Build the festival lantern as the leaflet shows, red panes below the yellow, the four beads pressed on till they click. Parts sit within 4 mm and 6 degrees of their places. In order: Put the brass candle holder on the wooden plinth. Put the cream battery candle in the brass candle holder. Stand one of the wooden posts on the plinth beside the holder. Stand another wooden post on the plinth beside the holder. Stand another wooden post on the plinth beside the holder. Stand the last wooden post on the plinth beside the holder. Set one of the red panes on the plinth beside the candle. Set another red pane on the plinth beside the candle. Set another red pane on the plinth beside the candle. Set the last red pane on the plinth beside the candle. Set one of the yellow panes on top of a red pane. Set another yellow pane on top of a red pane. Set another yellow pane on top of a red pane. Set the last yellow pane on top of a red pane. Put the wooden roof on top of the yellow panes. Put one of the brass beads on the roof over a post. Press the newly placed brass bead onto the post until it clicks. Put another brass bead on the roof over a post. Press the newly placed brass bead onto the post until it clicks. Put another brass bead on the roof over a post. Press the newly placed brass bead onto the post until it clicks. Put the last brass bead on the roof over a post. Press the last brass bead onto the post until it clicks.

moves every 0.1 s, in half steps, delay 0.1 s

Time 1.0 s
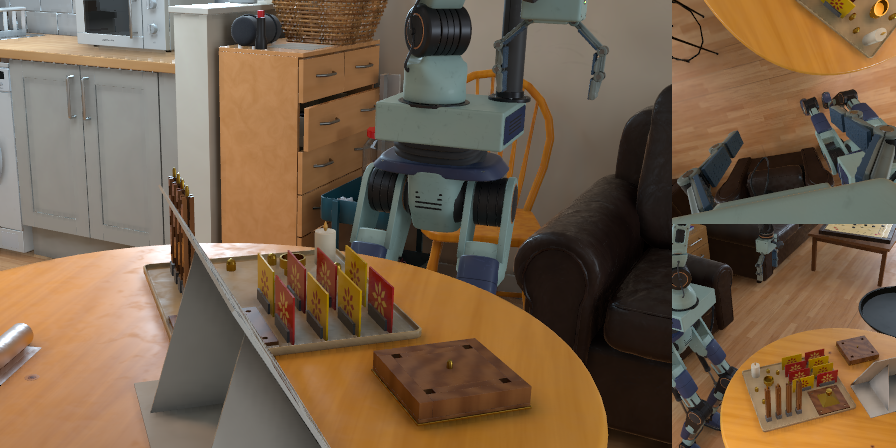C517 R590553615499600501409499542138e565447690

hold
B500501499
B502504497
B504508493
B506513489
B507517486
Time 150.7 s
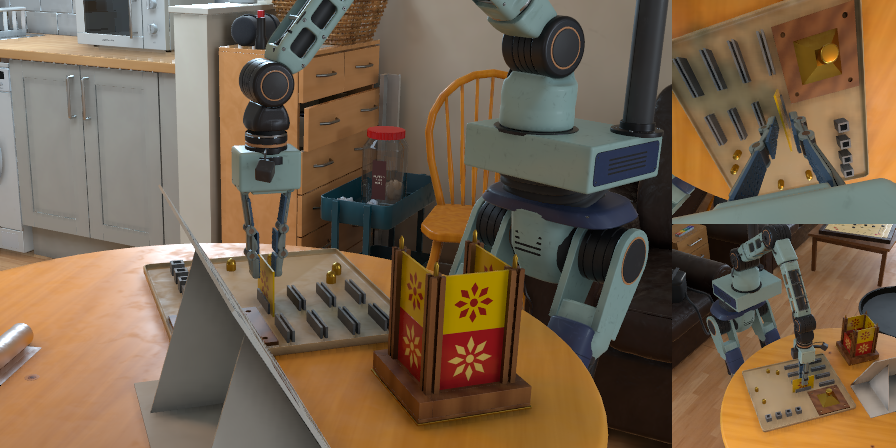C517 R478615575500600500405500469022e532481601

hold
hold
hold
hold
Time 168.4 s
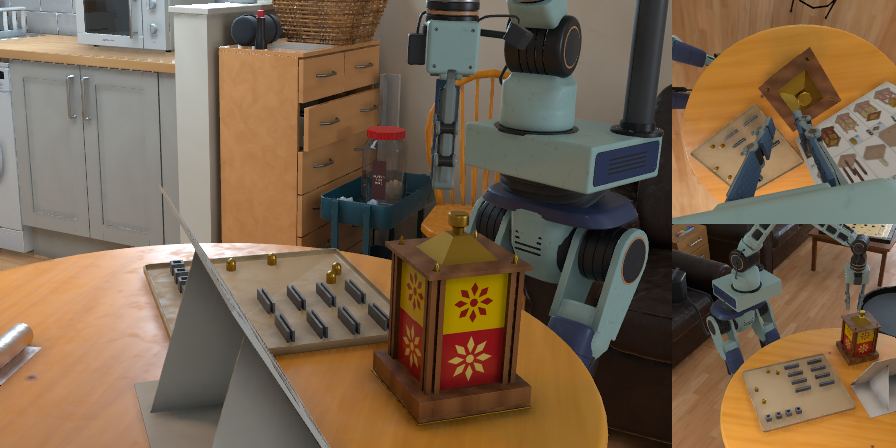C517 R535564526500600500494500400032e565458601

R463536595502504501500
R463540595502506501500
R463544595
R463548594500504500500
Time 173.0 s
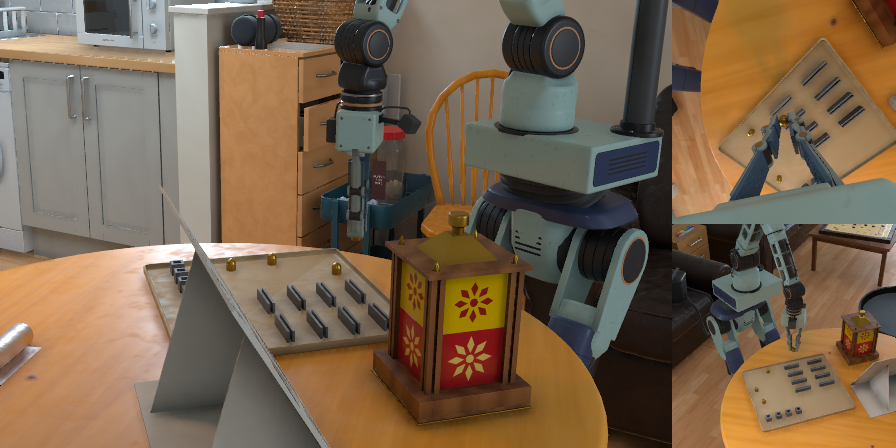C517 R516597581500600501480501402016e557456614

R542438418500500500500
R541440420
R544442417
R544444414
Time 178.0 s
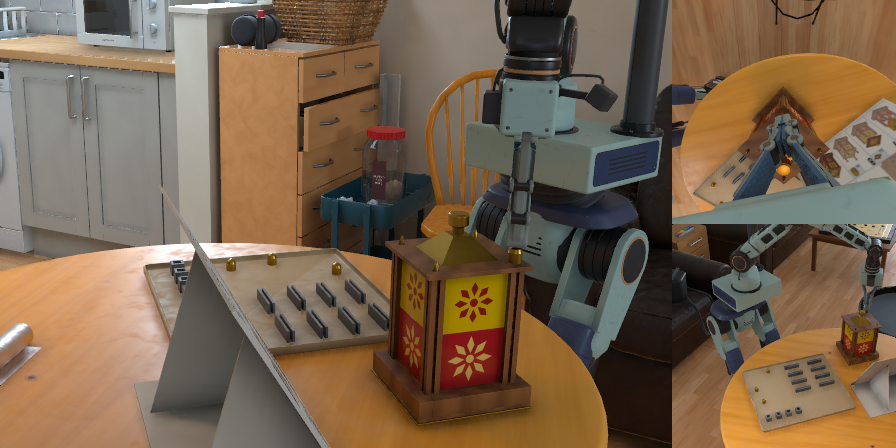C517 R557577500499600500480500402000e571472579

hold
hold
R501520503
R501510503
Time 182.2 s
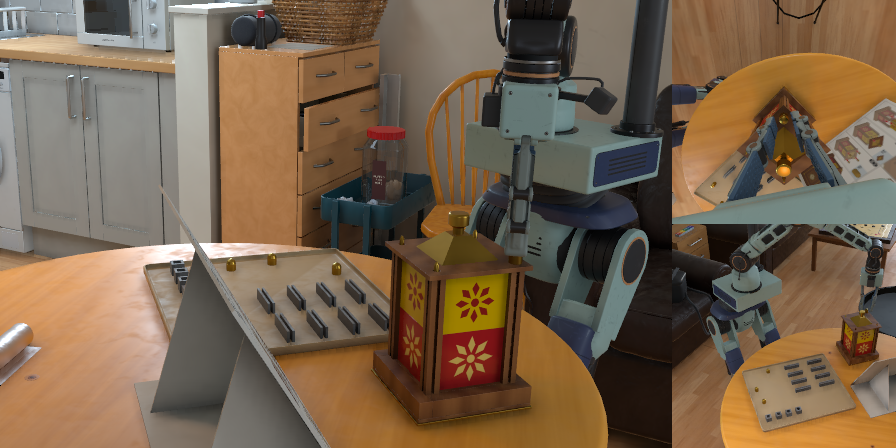C517 R557575501500600501480501402028e571471580

R479446545
R468456571500500500504
R460472587
R458490595
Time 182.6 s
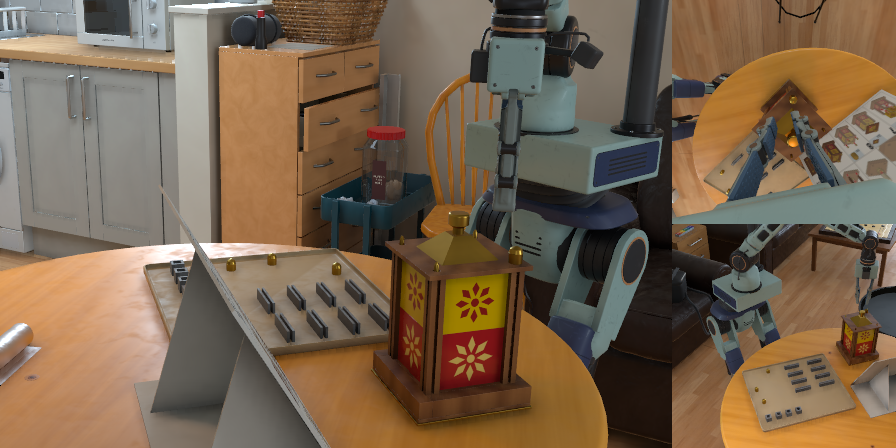C517 R552564512500600500480500402028e571461593

R457504597
R455512596
R455518596
R458524595
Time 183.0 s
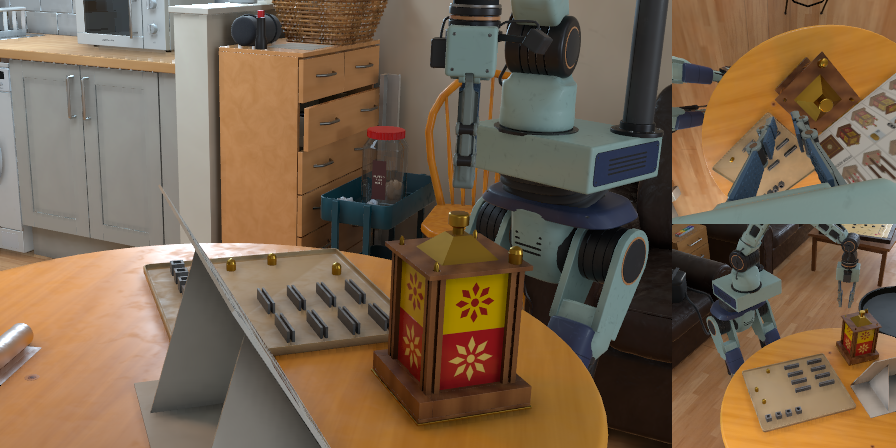C517 R543565533500600500480500402032e571454606

R457528597
R456530594
R456534594
R458536591
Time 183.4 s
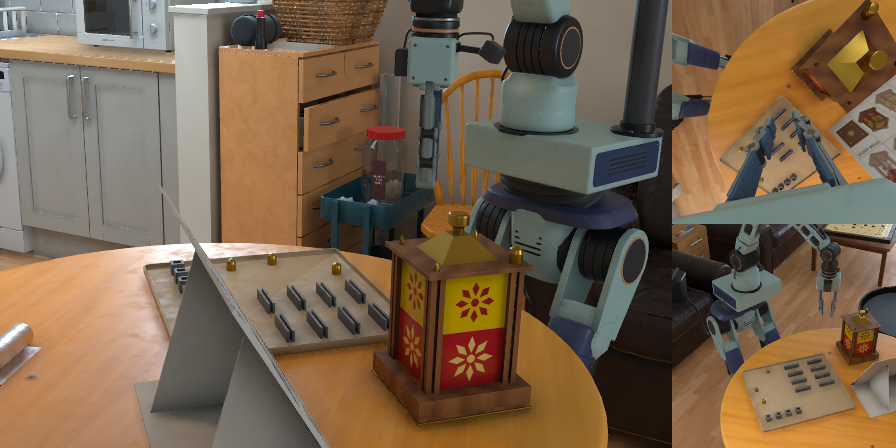C517 R533572554500600500480500402032e571451615

R459540594e494496520
R458542591e492498516
R460544587e484500514
R461548590
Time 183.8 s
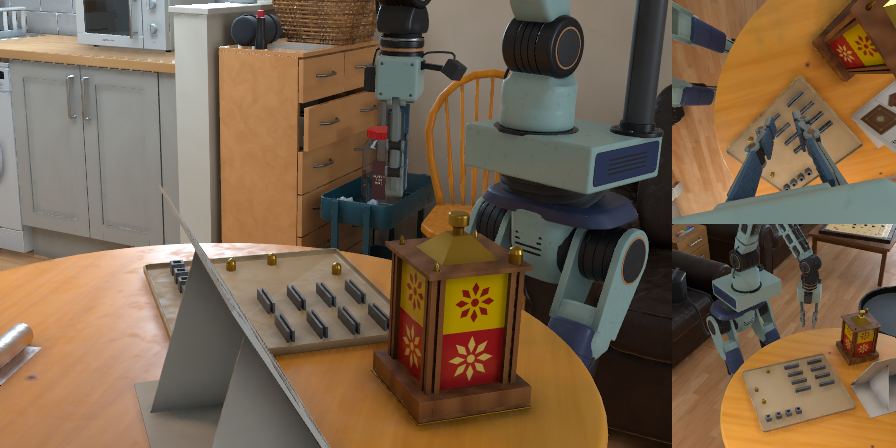C517 R525581574500600500480501402032e568451619

R462550588
R460554587
R461556586
R463560582
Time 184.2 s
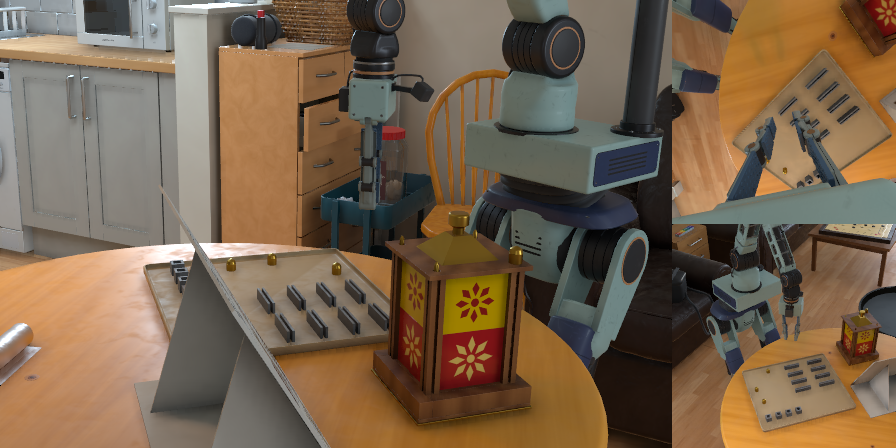C517 R516592592501600500480501402032e559453622

R464566578
R467570573
R472574560
R480574544
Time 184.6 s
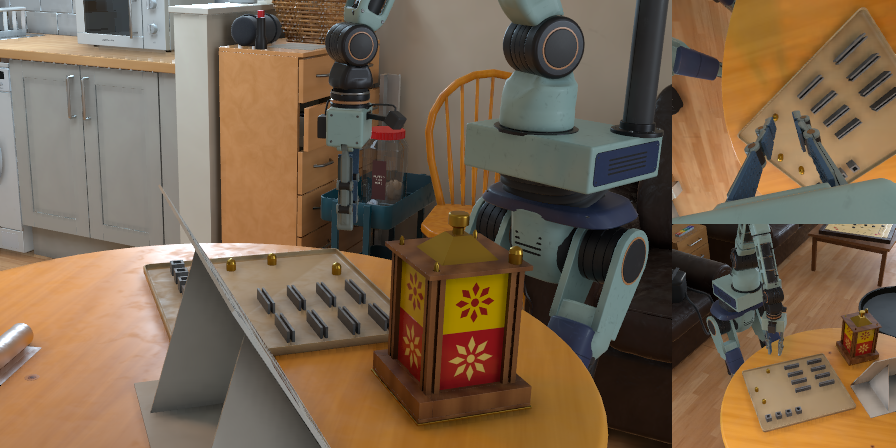C517 R509607609501600500480501402032e544461625

R487560525
R495540511
R500520504
R500506500
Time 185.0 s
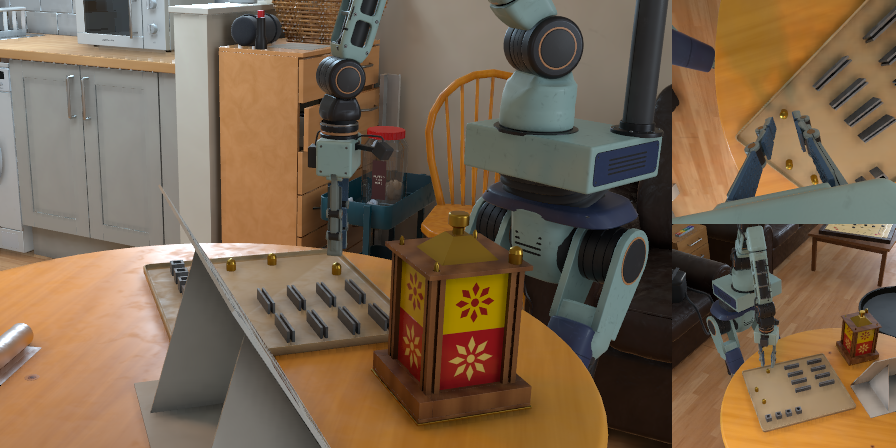C517 R507618614501600500480501402032e536467624

hold
hold
R500514500
R501528498
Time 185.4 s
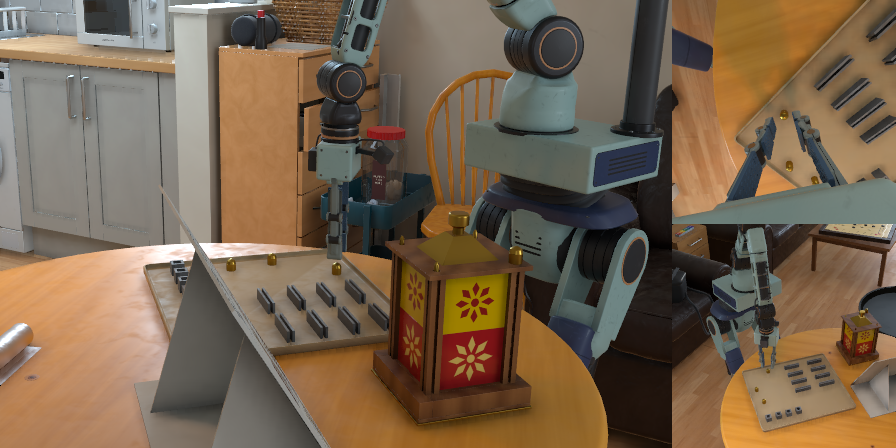C517 R507619613500600500480501402032e536468624

R501534498
R500528500
R499516502
hold
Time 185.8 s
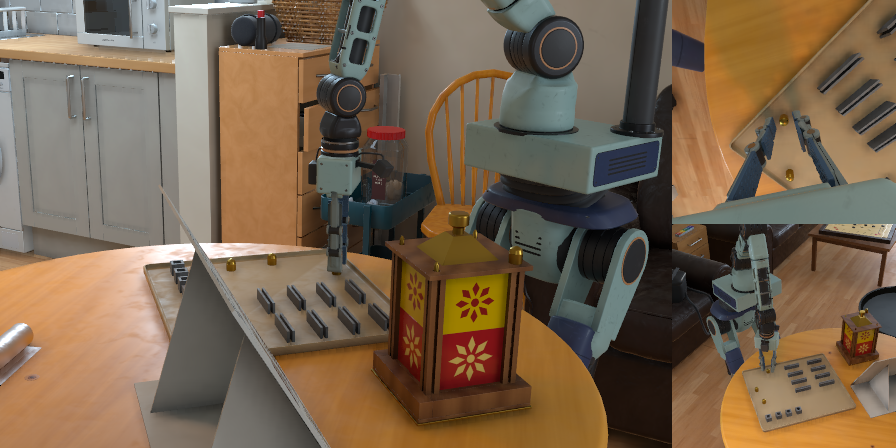C517 R507625613501600501480501402032e532472622

R500500500
R502500501500500500468
hold
R500500500
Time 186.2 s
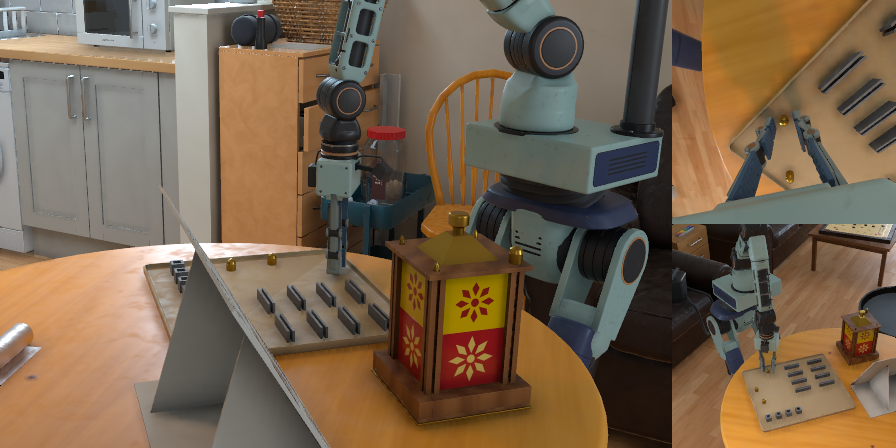C517 R507625613501600501480501402025e532472622

hold
hold
hold
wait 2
R501486498
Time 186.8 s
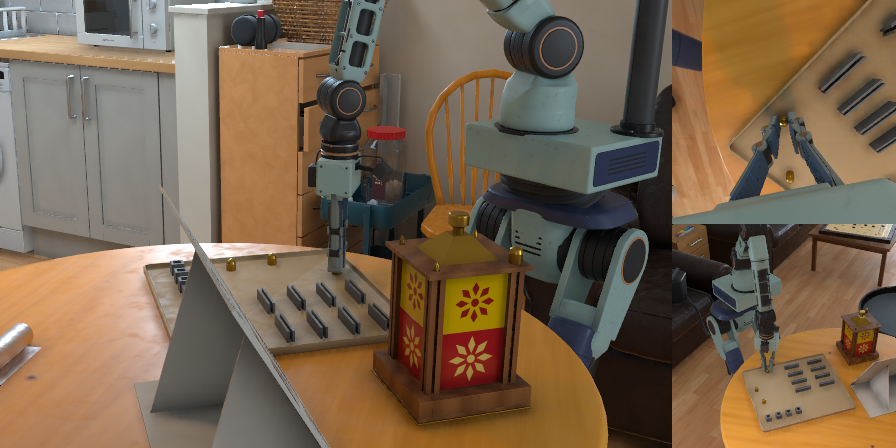C517 R507625613501600501480501402016e532472622

R502470492
R506450476e540466491
R511438456e554458483
R514430437e563458478
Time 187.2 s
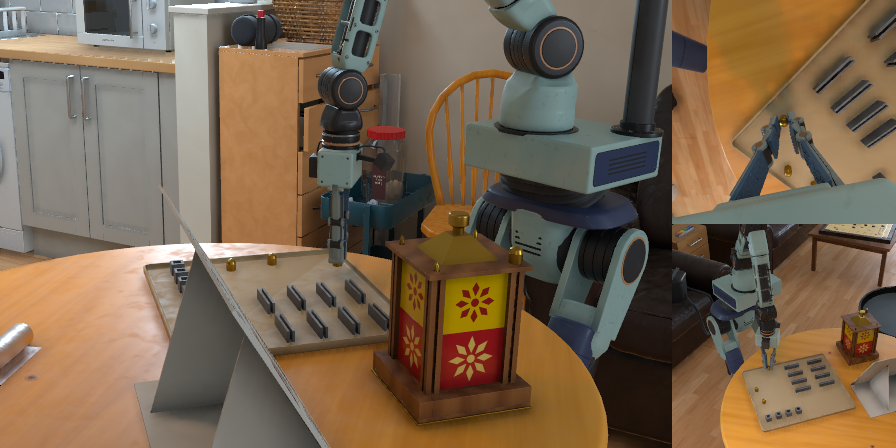C517 R507617610500600500480500402016e540465621

R517432428e561464477
R517434419e558470478
R517438414
R519442413
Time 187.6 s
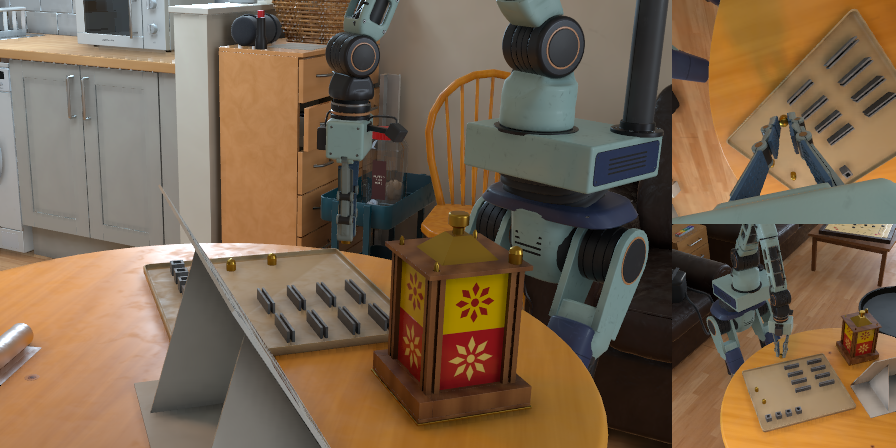C517 R511603594500600501480501402016e553458616

R519444413
R519446413
R519446411
R520448409
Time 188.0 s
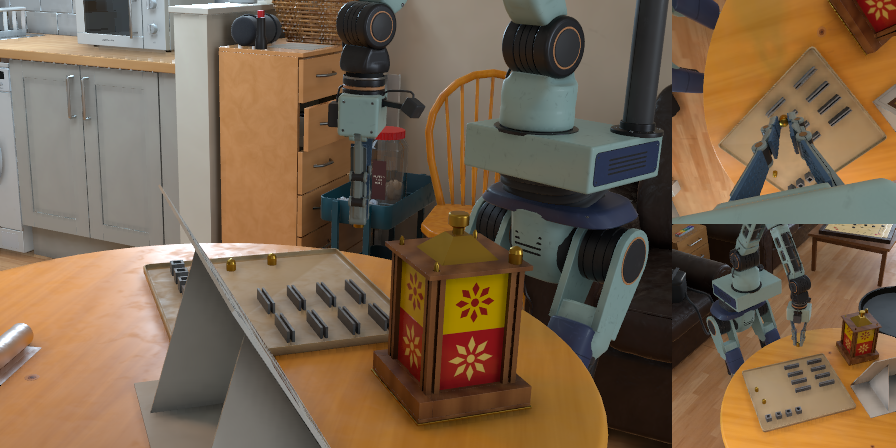C517 R515590575500600501480501402016e560455612

R519452411
R520452407
R520454407
R520456407
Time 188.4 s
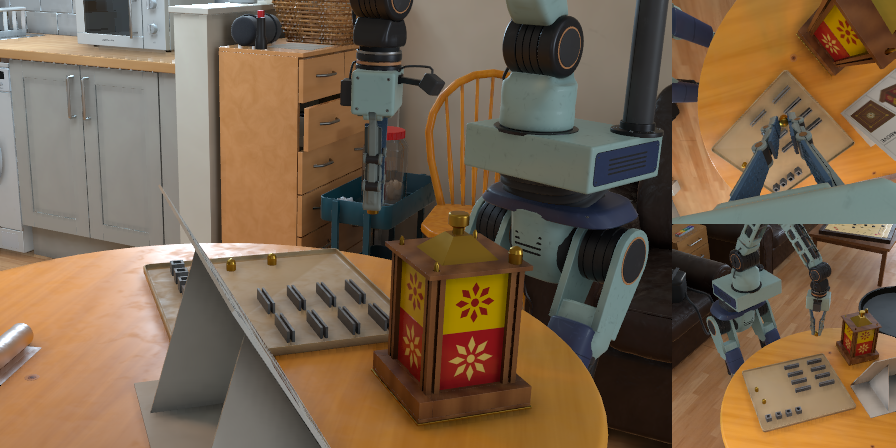C517 R519579555500600501480501402016e564456607

R520460407
R520460404
R520462404
R520466403e507526452
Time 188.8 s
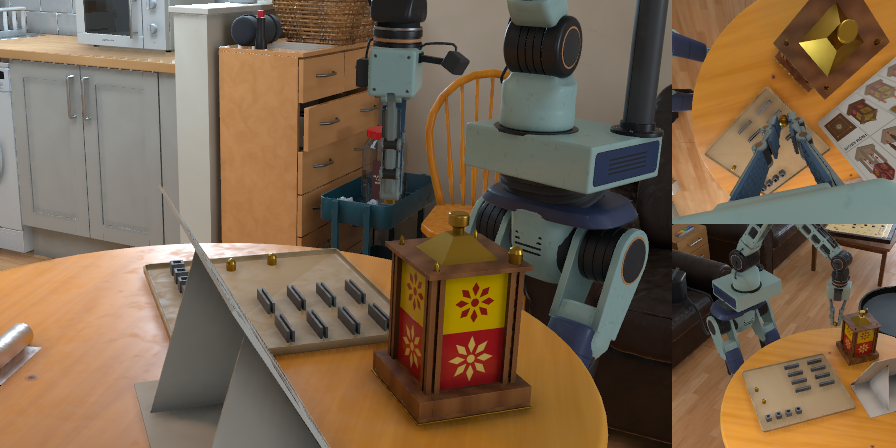C517 R523570535500600502480502402016e564460599

R523470402
R524476400
R521480396
R520496398
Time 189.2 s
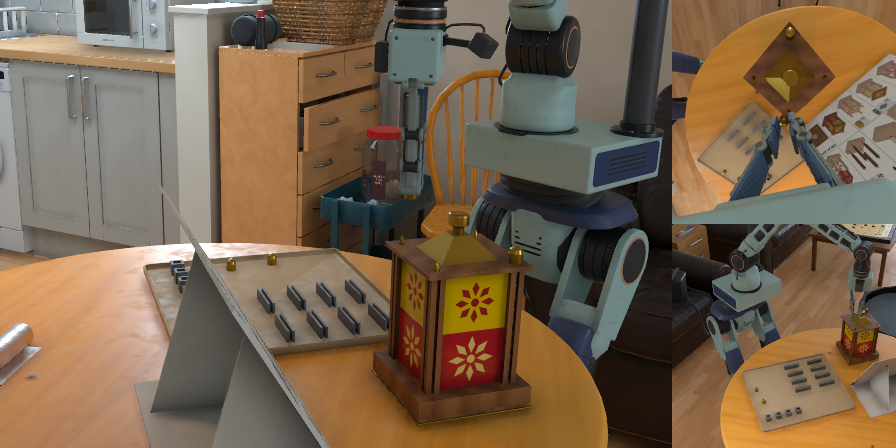C517 R528564513500600502480502402016e564469585

R521510405
R517532423
R510548449
R503548472
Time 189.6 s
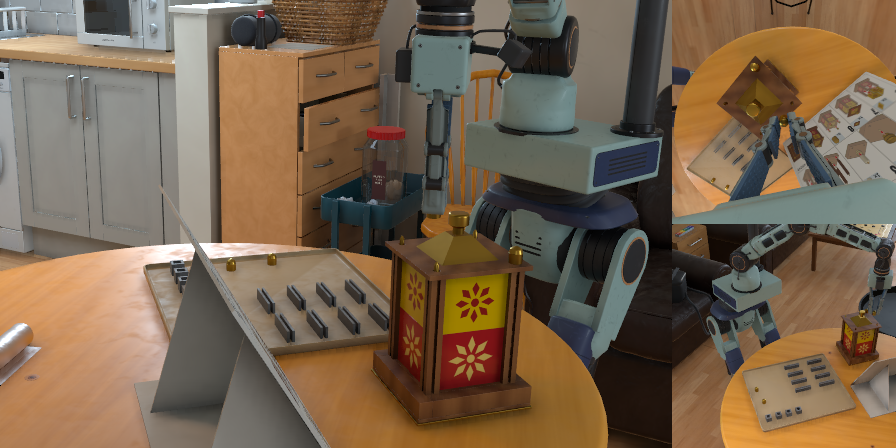C517 R532568495500600502480502402016e563483573

R501538489
R501520498
R500508500
hold
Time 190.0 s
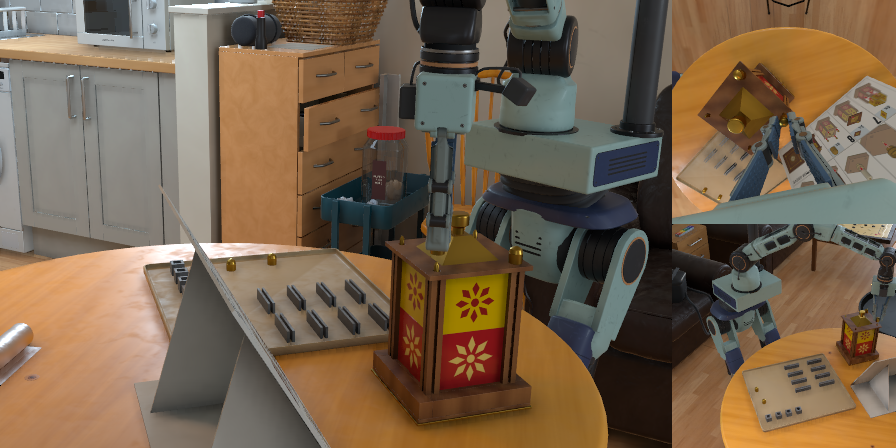C517 R533575492500600501480501402016e563485571

hold
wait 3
R500508500
R500518500
R500524500
